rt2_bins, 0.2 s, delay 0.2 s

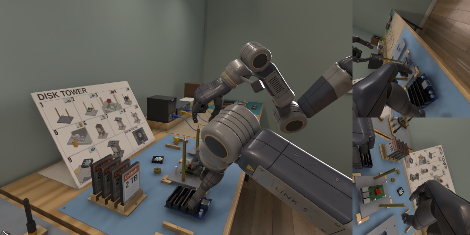R 525 -58 179, 23 -30 -93, 81 59 1, 21, tips 16 22 124, 15 72 126, 6 44 74, -10 40 66, -21 39 60. L 462 142 63, 42 1 -91, -1 100 0, 91, tips 15 6 124, 24 -100 125, 6 -100 125, -10 -40 66, -22 -39 60. Base. Camera 339 552 362, 41 -87 -27, -90 -43 2

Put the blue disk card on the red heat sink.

0 123 103 135 125 125 156 200 128 128 128 128 128 128 128 128 128 128 128 128 128 128 128 128 128 128 128 128 128 13 128 128 128 128 128 128 128 128 128 128 128 128 128 128 128 128 128 128
